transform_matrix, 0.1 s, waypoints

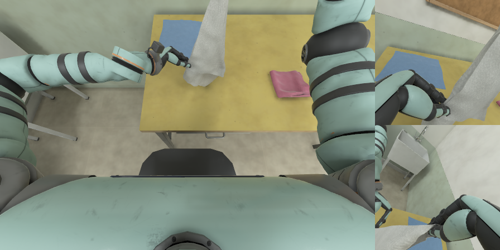R 509 -79 1207, 7 11 -99, 55 83 13, 0, tips 12 39 104, 19 40 105, 3 41 107. L 468 0 983, 1 -87 -49, -98 -10 15, 0, tips 13 -30 106, 19 -41 105, 3 -41 107. Base. Head 0 63. Camera 126 0 1325, 32 0 -95, 0 -100 0
right matrix: -0.833 0.549 0.067 0.509 0.553 0.826 0.110 -0.079 0.005 0.129 -0.992 1.207; gripper: 0.000; thumb: 0.012 0.039 0.104; index: 0.019 0.040 0.105; middle: 0.003 0.041 0.107
left matrix: 0.186 -0.982 0.014 0.468 -0.483 -0.104 -0.869 0.000 0.856 0.155 -0.494 0.983; gripper: 0.000; thumb: 0.013 -0.030 0.106; index: 0.019 -0.041 0.105; middle: 0.003 -0.041 0.107
base: 0.000 0.000 0.000
head: -0.001 1.100

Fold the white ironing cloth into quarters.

right matrix: -0.902 0.429 0.057 0.501 0.432 0.894 0.118 -0.067 0.000 0.131 -0.991 1.203; thumb: 0.018 0.070 0.084; index: 0.014 0.017 0.091; middle: 0.005 0.026 0.097
left matrix: 0.219 -0.975 0.025 0.456 -0.349 -0.102 -0.931 -0.024 0.911 0.195 -0.363 0.973; thumb: 0.018 -0.068 0.084; index: 0.014 -0.017 0.091; middle: 0.005 -0.026 0.097
base: 0.000 0.001 0.000
head: -0.002 1.099
